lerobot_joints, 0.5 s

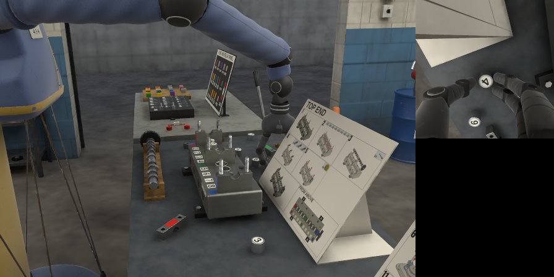R joints 92 24 -116 72 -67 9 -21, 919 -196 33, 0 0 -100, -94 34 0, 35, tips 0 -30 177, 15 28 178, -15 28 178. Torso joints 745. Base. Camera 561 -1335 513, 10 94 -31, 99 -11 -2
{"j1.pos": 92.1, "j2.pos": 24.4, "j3.pos": -115.5, "j4.pos": 71.9, "j5.pos": -66.9, "j6.pos": 9.0, "j7.pos": -21.1, "grip.pos": 23, "thumb_x.pos": 0.0, "thumb_y.pos": -29.6, "thumb_z.pos": 176.7, "index_x.pos": 15.2, "index_y.pos": 27.7, "index_z.pos": 178.2, "middle_x.pos": -15.2, "middle_y.pos": 27.7, "middle_z.pos": 178.1, "t1.pos": 744.7, "forward.pos": 0.0, "left.pos": 0.0, "turn_left.pos": 0.0}

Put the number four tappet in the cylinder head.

{"j1.pos": 92.1, "j2.pos": 24.5, "j3.pos": -115.6, "j4.pos": 71.8, "j5.pos": -66.7, "j6.pos": 9.0, "j7.pos": -21.1, "grip.pos": 16, "thumb_x.pos": 0.0, "thumb_y.pos": -24.6, "thumb_z.pos": 176.8, "index_x.pos": 15.2, "index_y.pos": 22.7, "index_z.pos": 178.2, "middle_x.pos": -15.2, "middle_y.pos": 22.7, "middle_z.pos": 178.1, "t1.pos": 744.6, "forward.pos": 0.0, "left.pos": 0.0, "turn_left.pos": 0.0}
